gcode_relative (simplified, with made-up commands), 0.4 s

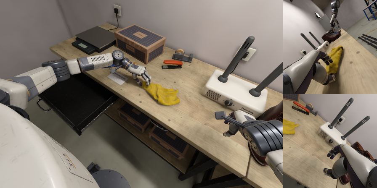R 566 -334 1032, 9 1 -100, 99 7 9, 39, tips 15 20 125, 24 74 125, 6 74 125, -10 40 66, -21 39 60. L 636 128 929, 10 -49 -86, -18 84 -50, 39, tips 15 -20 125, 24 -74 126, 6 -74 125, -10 -41 66, -21 -39 59. Base. Camera 166 -186 1510, 52 37 -77, 61 -79 3

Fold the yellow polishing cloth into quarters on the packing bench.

T1 G91 G1 X7.0 Y13.0 Z-2.5 A-0.2 B0.5 C1.5 S39.1
T2 G91 G1 X-2.1 Y12.8 Z6.1 A0.0 B0.0 C0.0 S39.5
